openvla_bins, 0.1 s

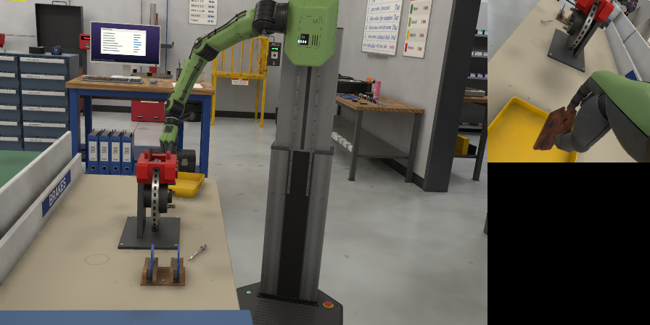R -302 -18 2083, -1 96 29, -17 28 -94, 27, tips 15 18 124, 15 75 125, 6 45 63, -10 42 56. Base. Camera 679, 6 -97 -25

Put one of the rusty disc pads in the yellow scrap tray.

129 128 132 126 126 128 31 128 128 128 128 128 128 128 128 128 128 128 128 128 128 128
